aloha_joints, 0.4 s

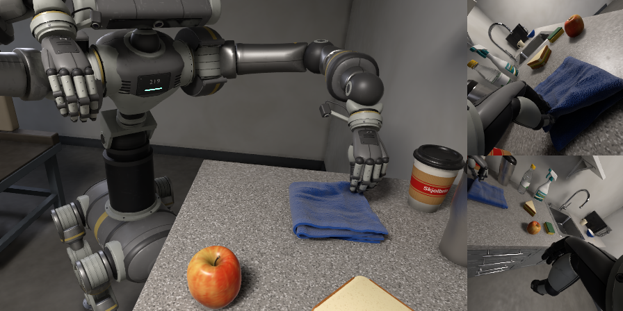R joints 152 76 -78 142 -85 96 -114, 487 -231 1113, 0 0 -100, 100 0 0, 40, tips 13 13 104, 18 66 105, 3 66 105, -10 66 102, -23 68 92. L joints 130 54 -101 93 99 -46 -5, 747 198 955, 5 -4 -100, -74 67 -7, 1, tips 13 -29 105, 18 -43 106, 4 -43 106, -11 -39 102, -23 -40 92. Torso joints 137. Camera 1056 -369 1300, -70 56 -44, 61 79 4
[2.263, 0.942, -1.756, 1.625, 1.720, -0.803, -0.089, 0.01, 0.013, -0.029, 0.105, 0.018, -0.043, 0.106, 0.004, -0.043, 0.106, -0.011, -0.039, 0.102, -0.023, -0.040, 0.092, 2.660, 1.319, -1.362, 2.470, -1.484, 1.668, -1.986, 0.50, 0.013, 0.013, 0.104, 0.018, 0.066, 0.105, 0.003, 0.066, 0.105, -0.010, 0.066, 0.102, -0.023, 0.068, 0.092, 0.137]

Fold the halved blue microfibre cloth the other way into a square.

[2.265, 0.962, -1.752, 1.640, 1.722, -0.810, -0.093, 0.00, 0.018, -0.065, 0.086, 0.015, -0.024, 0.096, 0.005, -0.032, 0.099, -0.011, -0.039, 0.102, -0.023, -0.040, 0.092, 2.660, 1.319, -1.363, 2.470, -1.485, 1.668, -1.986, 0.50, 0.013, 0.013, 0.104, 0.018, 0.067, 0.105, 0.003, 0.066, 0.105, -0.010, 0.066, 0.102, -0.023, 0.068, 0.092, 0.137]
